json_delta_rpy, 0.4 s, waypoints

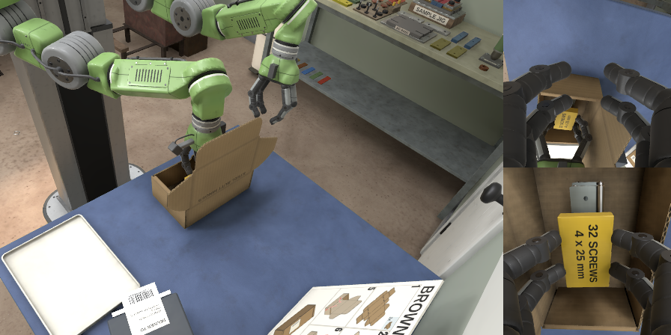R 534 7 64, 5 0 -100, -100 2 -5, 44, tips 19 -30 146, 18 29 146, -18 29 146, -18 -30 146. L 533 215 155, 12 -21 -97, 97 22 8, 30, tips 18 23 147, 18 -23 147, -18 -23 146, -18 23 147. Base. Camera 954 -403 700, -41 58 -71, 71 69 16

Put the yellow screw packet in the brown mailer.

{"right": {"position": {"x": 0.0, "y": 0.0, "z": -6.0}, "rotation": {"roll": 0.1, "pitch": 0.0, "yaw": 0.0}, "grip": 0.24, "thumb": {"thumb_x": 0.0, "thumb_y": 0.5, "thumb_z": 0.0}, "index": {"index_x": 0.0, "index_y": -1.0, "index_z": 0.0}, "middle": {"middle_x": 0.0, "middle_y": -1.0, "middle_z": 0.0}, "ring": {"ring_x": 0.0, "ring_y": 1.0, "ring_z": 0.0}}, "left": {"position": {"x": 0.0, "y": -0.7, "z": 0.0}, "grip": 0.23, "thumb": {"thumb_x": 0.0, "thumb_y": 0.5, "thumb_z": -0.6}, "index": {"index_x": 0.0, "index_y": 0.3, "index_z": -0.4}, "middle": {"middle_x": 0.0, "middle_y": 0.1, "middle_z": -0.1}, "ring": {"ring_x": 0.0, "ring_y": 0.6, "ring_z": 0.0}}, "base": {"forward": 0.3, "left": -0.2, "turn_left": 0.0}}
